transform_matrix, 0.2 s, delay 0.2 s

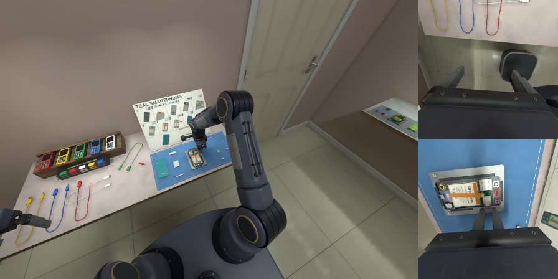R 539 -186 22, 0 0 -100, 100 0 0, 16. L 324 470 225, 0 0 -100, 0 -100 0, 110. Base. Head -24 50. Camera 43 -30 735, 59 -26 -77, -40 -92 0
right matrix: -0.002 1.000 -0.002 0.539 1.000 0.002 0.001 -0.186 0.001 -0.002 -1.000 0.022; gripper: 0.016
left matrix: 1.000 0.000 -0.002 0.324 0.000 -1.000 -0.002 0.470 -0.002 0.002 -1.000 0.225; gripper: 0.110
base: 0.000 0.000 0.000
head: -0.415 0.870

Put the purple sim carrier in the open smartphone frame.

right matrix: -0.002 1.000 -0.002 0.539 1.000 0.002 0.000 -0.187 0.000 -0.002 -1.000 0.022; gripper: 0.031
left matrix: 1.000 0.000 -0.002 0.324 0.000 -1.000 -0.001 0.469 -0.002 0.001 -1.000 0.225
